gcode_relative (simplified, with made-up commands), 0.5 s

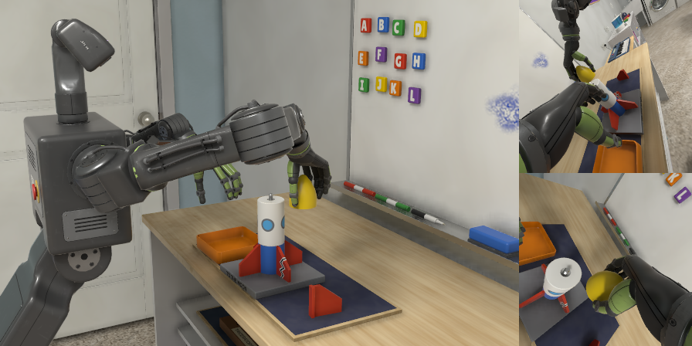R 506 -131 228, -1 0 -100, 85 53 0, 58, tips 16 13 125, 21 86 125, 4 85 125, -13 78 121, -28 81 109. L 361 46 201, 12 -26 -96, -43 86 -29, 87, tips 15 4 124, 21 -98 125, 4 -98 125, -13 -98 121, -27 -94 107. Base. Camera -184 -1321 643, 42 87 -25, 90 -44 -1

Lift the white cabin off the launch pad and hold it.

T1 G91 G1 X59.1 Y-79.8 Z-73.6 A-0.3 B0.5 C-19.2 S42.9
T2 G91 G1 X54.4 Y-68.0 Z50.8 A10.7 B5.4 C6.7 S87.1
